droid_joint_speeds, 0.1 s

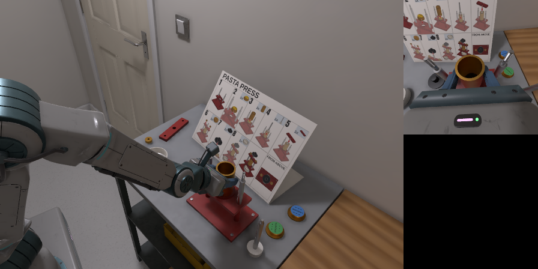R joints 42 18 33 128 143 18 15, 606 -49 1023, 80 15 -58, 18 -98 0, 56. Torso joints 505. Camera 240 -465 1641, 43 63 -65, 84 -55 2

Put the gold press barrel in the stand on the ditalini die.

[-0.20, 0.01, -0.20, 0.02, 0.21, 0.10, -0.23, 0.36, 0.000]
